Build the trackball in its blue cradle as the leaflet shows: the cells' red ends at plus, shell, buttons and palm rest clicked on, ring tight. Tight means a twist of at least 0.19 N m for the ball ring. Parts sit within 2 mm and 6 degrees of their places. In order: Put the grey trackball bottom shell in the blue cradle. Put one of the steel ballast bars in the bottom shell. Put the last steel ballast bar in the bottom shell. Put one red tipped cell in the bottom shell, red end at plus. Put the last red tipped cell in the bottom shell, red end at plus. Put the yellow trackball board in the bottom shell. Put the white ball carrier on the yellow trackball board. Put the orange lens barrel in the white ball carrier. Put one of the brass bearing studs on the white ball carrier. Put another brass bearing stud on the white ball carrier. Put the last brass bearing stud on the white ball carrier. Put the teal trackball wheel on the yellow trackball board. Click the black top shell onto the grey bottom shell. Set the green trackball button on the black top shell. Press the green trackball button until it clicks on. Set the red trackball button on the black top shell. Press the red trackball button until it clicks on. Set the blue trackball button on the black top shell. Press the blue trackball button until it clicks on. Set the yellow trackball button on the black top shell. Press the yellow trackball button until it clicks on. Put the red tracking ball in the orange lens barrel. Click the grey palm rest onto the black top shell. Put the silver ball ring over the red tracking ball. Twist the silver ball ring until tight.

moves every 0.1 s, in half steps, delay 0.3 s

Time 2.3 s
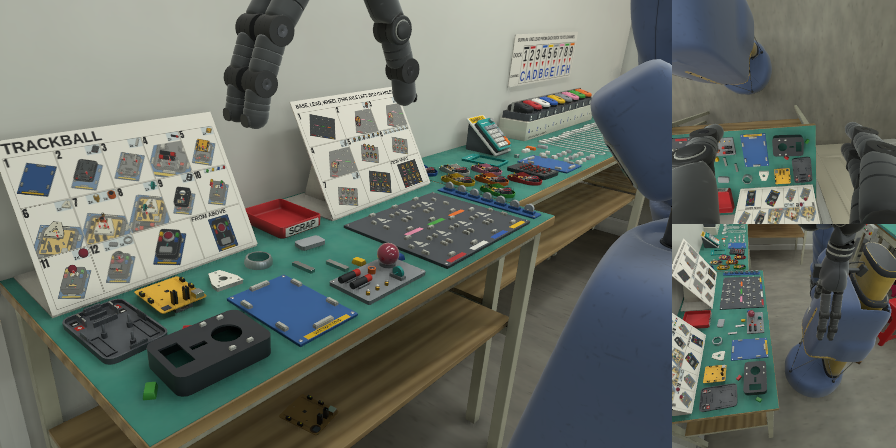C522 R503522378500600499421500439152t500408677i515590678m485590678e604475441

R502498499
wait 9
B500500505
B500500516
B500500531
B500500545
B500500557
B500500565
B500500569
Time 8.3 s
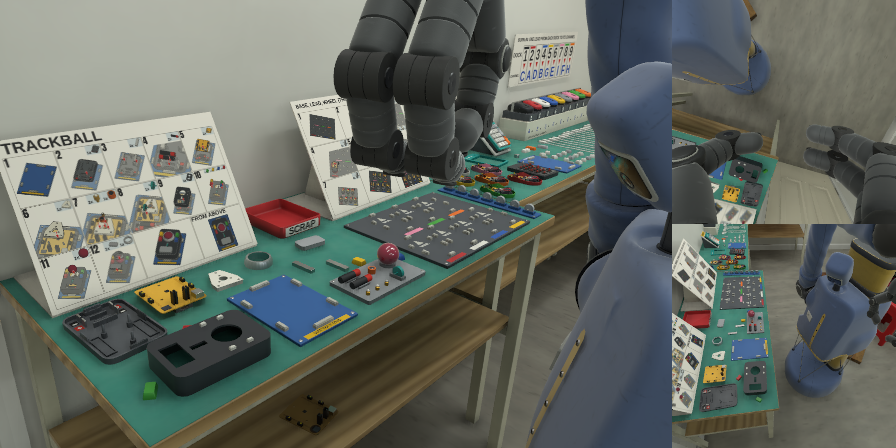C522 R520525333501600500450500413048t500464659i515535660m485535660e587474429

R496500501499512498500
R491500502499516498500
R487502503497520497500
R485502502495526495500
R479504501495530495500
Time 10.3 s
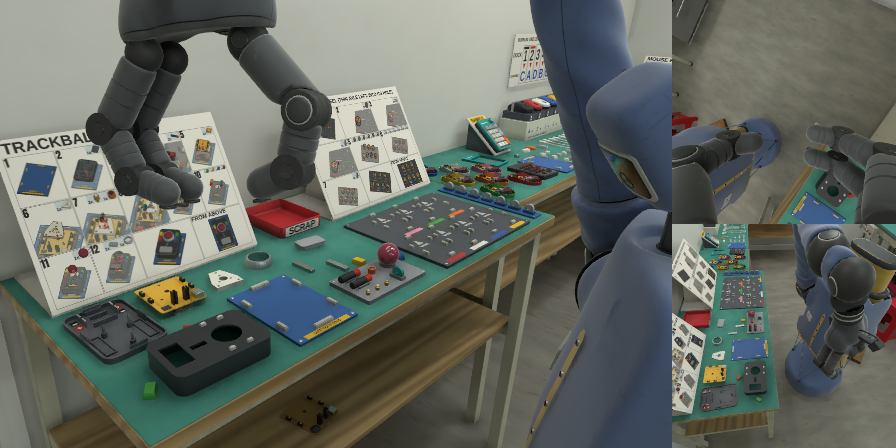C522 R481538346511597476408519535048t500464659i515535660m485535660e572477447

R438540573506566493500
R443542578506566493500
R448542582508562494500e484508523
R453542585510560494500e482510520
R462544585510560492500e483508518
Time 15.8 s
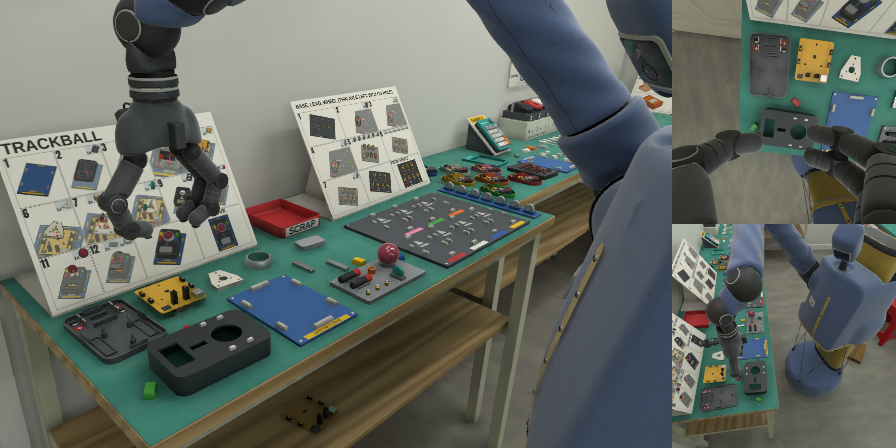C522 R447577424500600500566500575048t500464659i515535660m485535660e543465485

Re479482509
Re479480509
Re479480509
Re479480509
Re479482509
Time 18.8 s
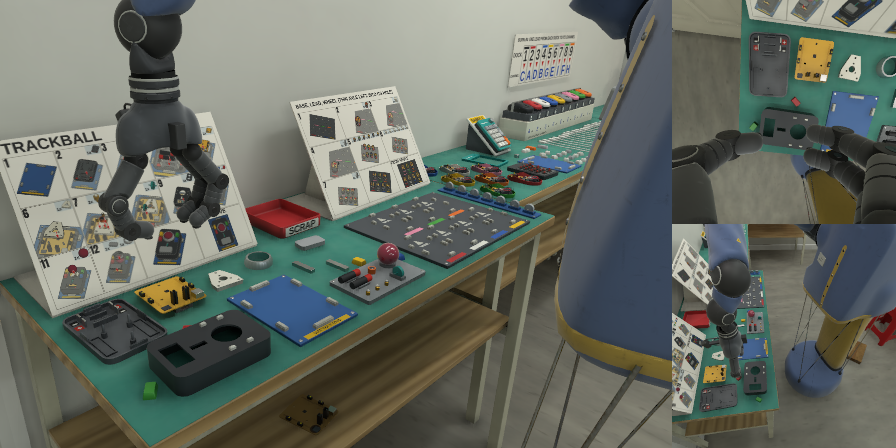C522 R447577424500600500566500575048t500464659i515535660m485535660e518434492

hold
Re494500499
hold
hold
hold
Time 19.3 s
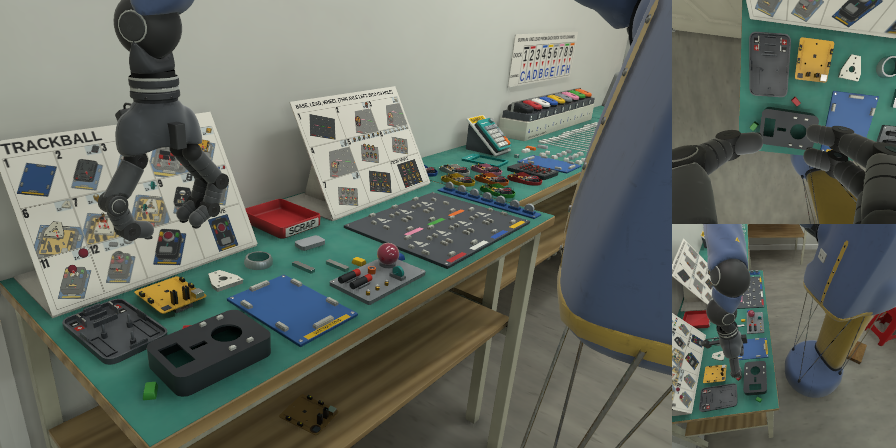C522 R447577424500600500566500575048t500464659i515535660m485535660e516433492

hold
hold
R502498499e494502500
Re490500499
Re488498499
R500500498e486496498
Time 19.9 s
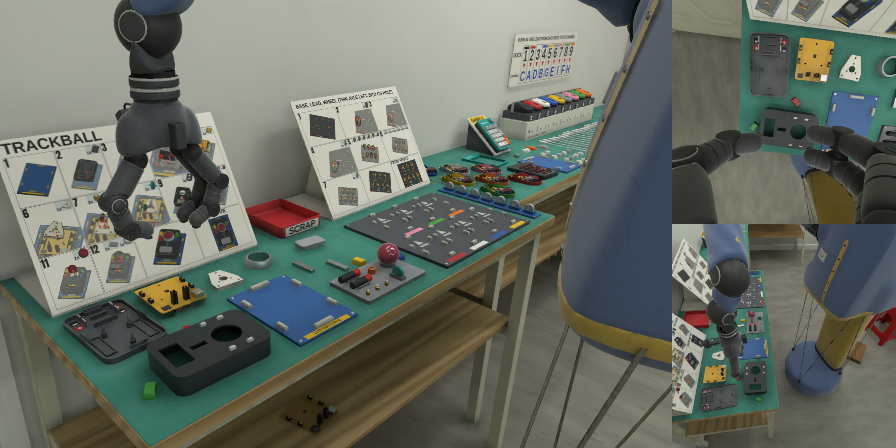C522 R447577424500600500566500575048t500464659i515535660m485535660e516432492

Re484494498
Re482492499
Re482492499
Re484492498
Re484492498
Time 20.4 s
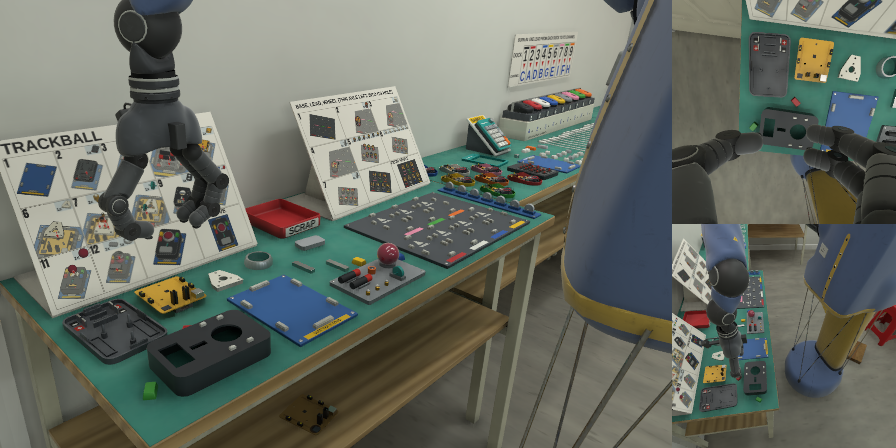C522 R447577424500600500566500575048t500464659i515535660m485535660e513430492

Re486492498
Re488494499
R503498497e490498499
Re492498498
hold
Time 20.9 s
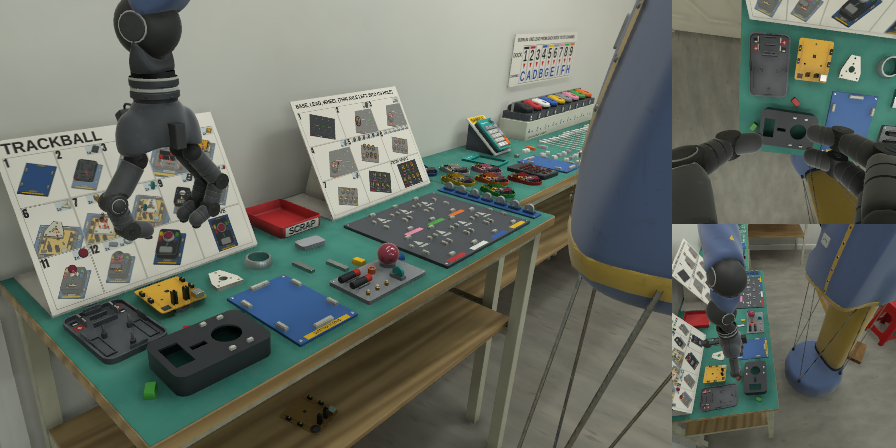C522 R447577424500600500566500575048t500464659i515535660m485535660e509426491

hold
hold
hold
hold
R491504502500488500500
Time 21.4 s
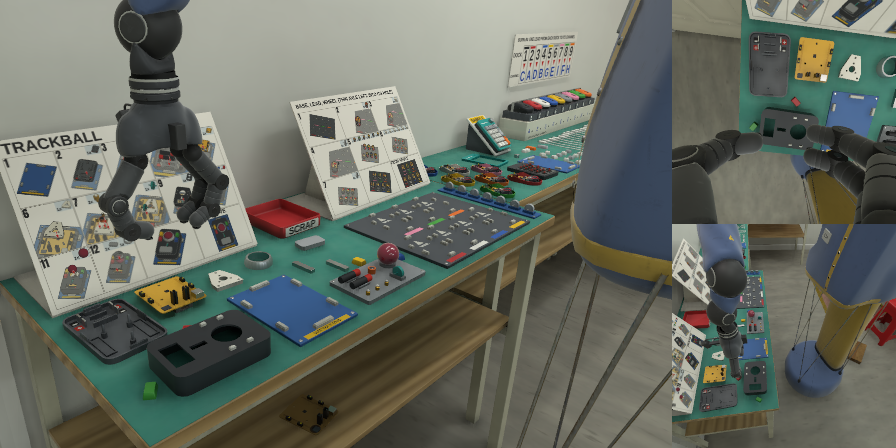C522 R447577424500600500566500575048t500464659i515535660m485535660e508425491

R479516509500474500500e487528503
R465530516502458500500e479550509
R451544522501442502500e475564510
R439556528501428502500e474556487
R432562530501418502500
R430564532501414502500
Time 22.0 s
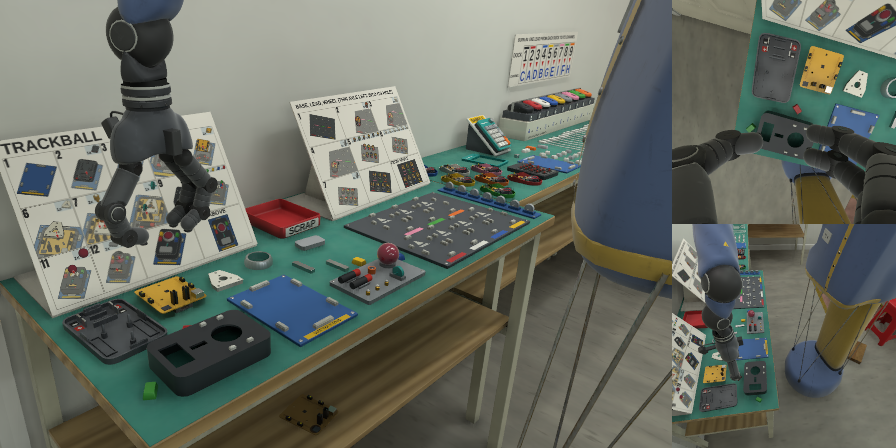C522 R443580427500600500550500586048t500464659i515535660m485535660e506430492

R430564532503414503500
R432564532503416503500
R436562531501422502500
R445552527501434502500e480560472
R458544520501448502500e483566494
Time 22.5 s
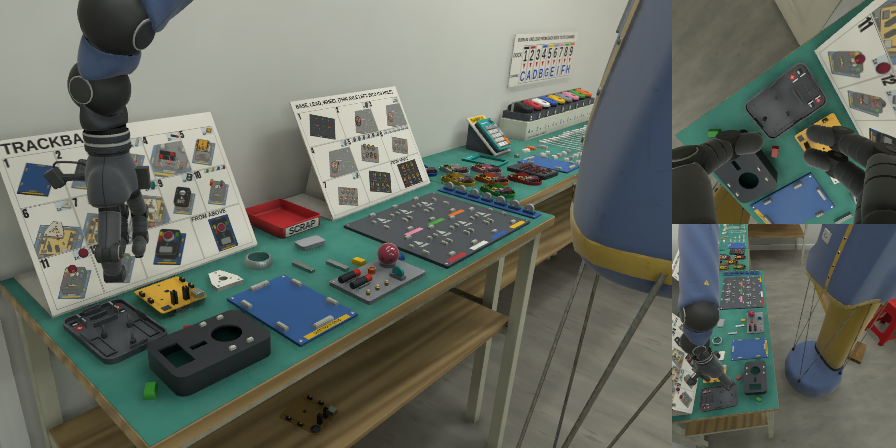C522 R422600436499600501469498595048t500464659i515535660m485535660e498444479

R472534513501464502500e489556503
R485522509501480502500e492540500
R495510503501490502500e496524501
hold
hold
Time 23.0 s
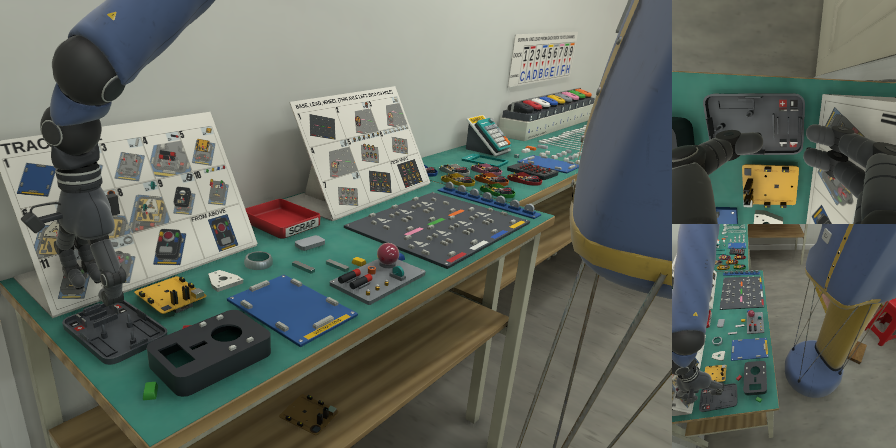C522 R410613442499600501428498569048t500464659i515535660m485535660e495456475

hold
hold
R500498500
hold
R502498500
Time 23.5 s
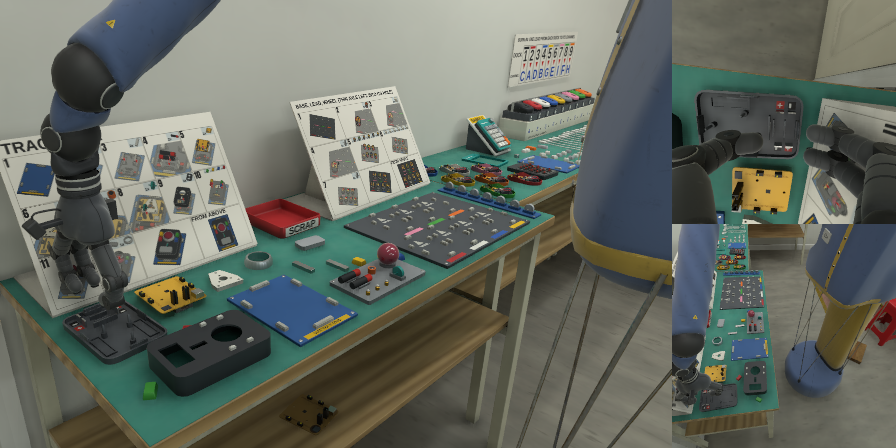C522 R410614442498600502425497566048t500464659i515535660m485535660e494458476

hold
hold
hold
R511496488497502497500e498518514
R518496480493502494500t500498503i500504507m500504507e499526527
R514500487t500494512i500508517m500508517e499526520
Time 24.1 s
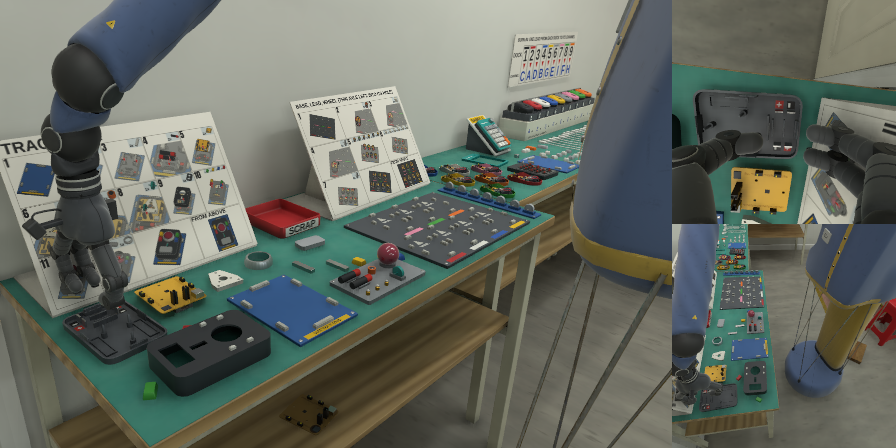C522 R409614443498600502425497566048t500464659i515535660m485535660e494458476

Rt500486517i500510515m500510515e498524514
R502500499i500506508m500506508
Ri500507504m500507504e498522508
R501502496t500497501i500505502m500505502
Rt500500499
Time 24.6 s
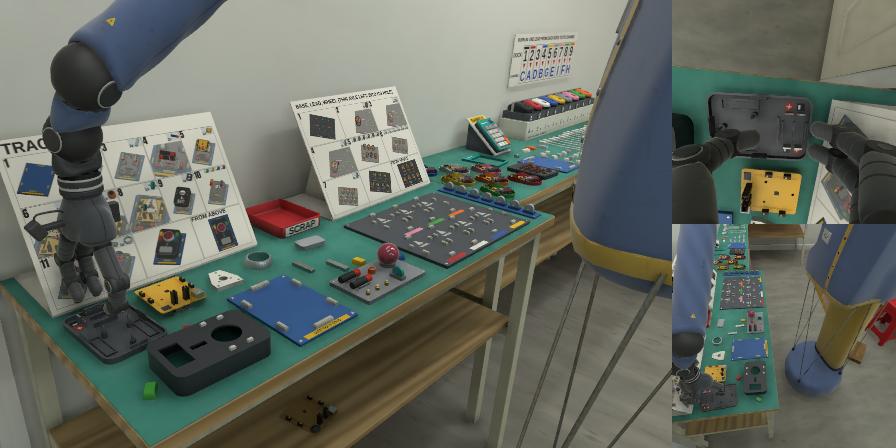C522 R412615440500600499425501567069t500453674i515545676m485545676e494462481

R500502498t500499499
R502504499t500499500
R502506499
R502506500
R502510500
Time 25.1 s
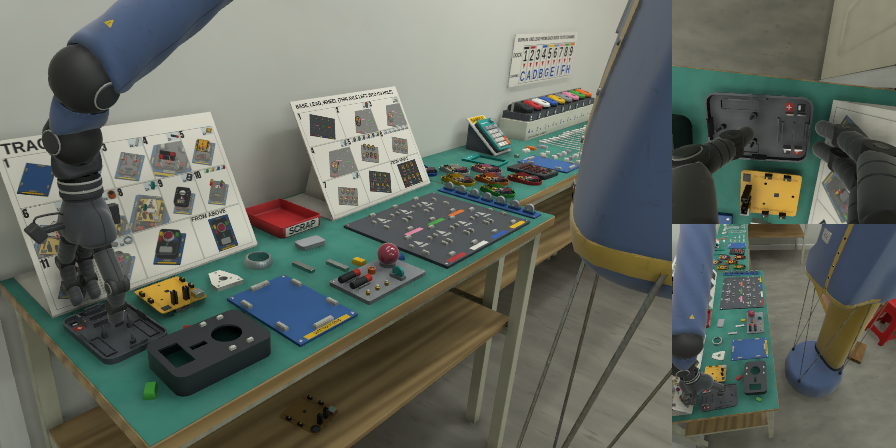C522 R412616440500600499425501567079t500449676i515550678m485550678e494464482

R502512499
hold
hold
hold
hold
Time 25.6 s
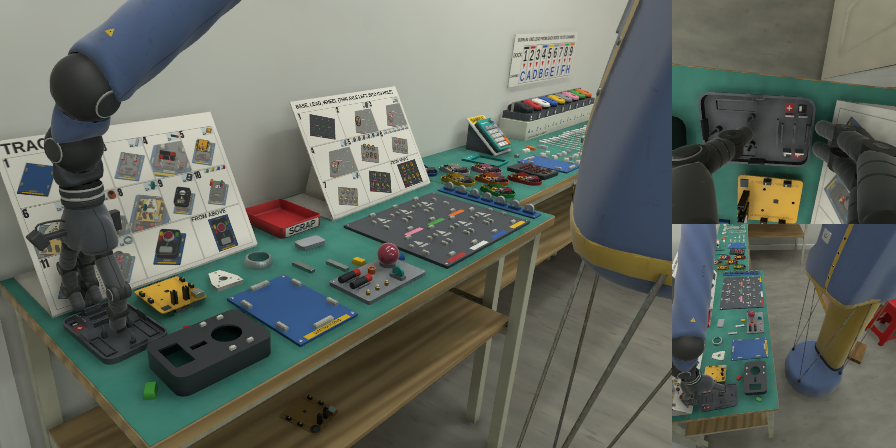C522 R412619440501600499425501567080t500448677i515550678m485550678e494466481

R508498494
R513498489
R516498487
R513498489t500504500i500496500m500496500
R503496497t500510491i500488488m500488488
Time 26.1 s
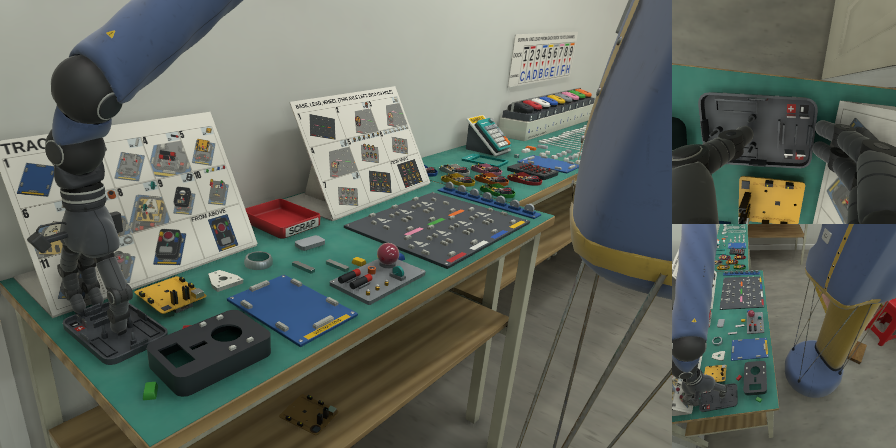C522 R413619439500600499425501567080t500448677i515550678m485551678e494466482

R492496506t500512487i500488487m500488487
R489496510503500503500t500511484i500490485m500490485e498514500
R492498506505500505500t500509495i500498500m500498500e499516504
R495498503503500505500t500497503i500498496m500498496e499518506
Rt500498501i500499496e499518506
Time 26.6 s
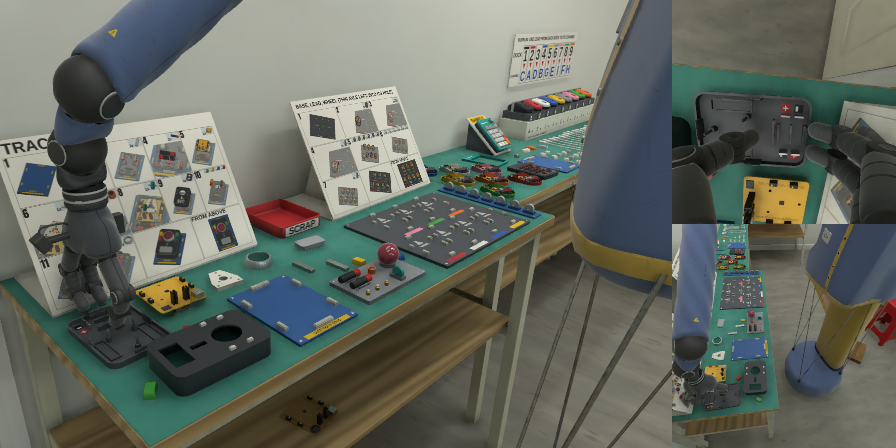C522 R413619439500600499425500567055t500460666i515538667m485538667e494466482

R500498500t500499496
Rt500504496i500499499m500499499
Rt500508498i500494499m500494498
Rt500501498i500499500m500501500
Rt500498499i500502500m500502500
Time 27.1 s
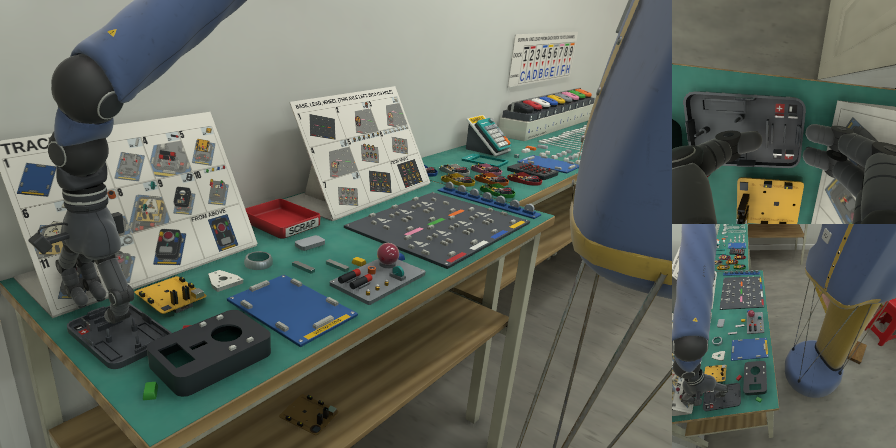C522 R412619440498600501425497567048t500463661i515534660m485534661e494468484

Rt500497499i500503500m500503500
hold
hold
R502500499
R502504499
hold
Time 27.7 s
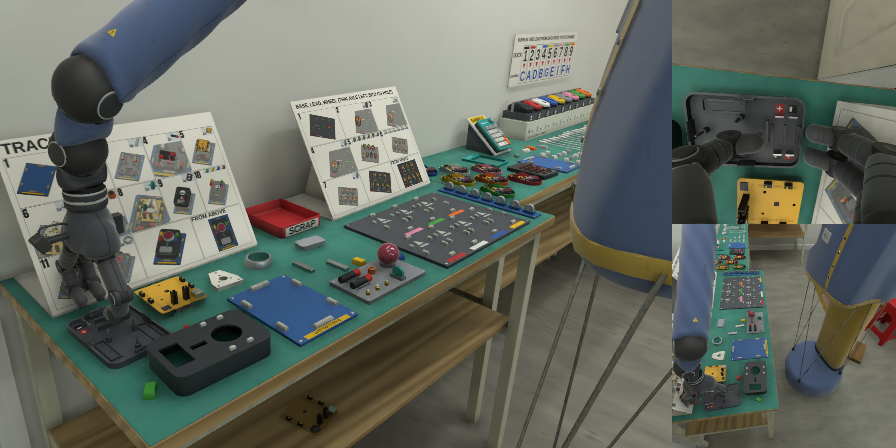C522 R412619440498600501425497567047t500465659i515534660m485534660e494468484

R502500499
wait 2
R502500499
R502504500
R500508500
R500508498
